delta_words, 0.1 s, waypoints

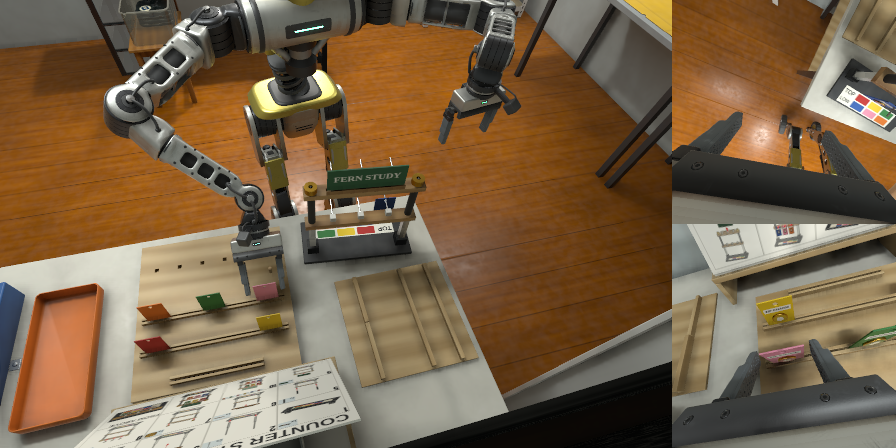R -141 819 381, 16 69 -71, -98 0 -22, 68. L 334 644 721, 0 100 0, -92 0 -39, 110. Base. Camera 898, 2 83 56, 100 -3 0

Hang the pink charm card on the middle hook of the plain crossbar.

R tipaway 0 close 23 L right 0 B500500500
